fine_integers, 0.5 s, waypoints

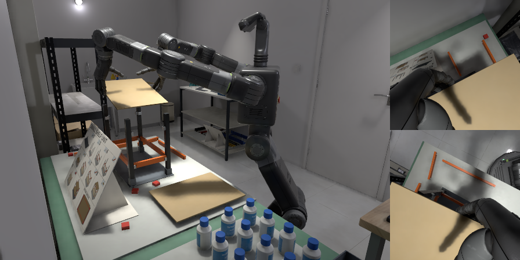R 533 119 432, 72 40 -56, -30 -55 -78, 96, tips 16 -12 123, 21 108 123, 4 106 125, -12 106 121, -28 103 102. L 638 250 438, -13 -68 -72, -56 -55 62, 96, tips 15 12 123, 21 -106 124, 4 -107 125, -12 -107 122, -28 -103 103. Base. Camera -103 1295 598, 29 -91 -30, -95 -31 0
53261,11860,43176,-21302,8100,-7800,9600,1550,-1209,12299,2145,10764,12340,388,10596,12540,-1204,10641,12142,-2766,10292,10230,63772,24964,43753,22528,-7555,1302,9600,1501,1213,12283,2091,-10608,12370,407,-10693,12527,-1229,-10727,12189,-2783,-10301,10299,0,0,0

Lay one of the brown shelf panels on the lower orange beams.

52645,13717,37965,-21098,7444,-9407,9600,1549,-1163,12345,2103,10606,12321,380,10563,12536,-1304,10636,12144,-2810,9222,10689,62511,25653,38401,21633,-7899,2623,8814,1525,1267,12237,2030,-10680,12352,298,-8997,12711,-1329,-9706,12359,-2822,-10394,10249,-4,-4,-4
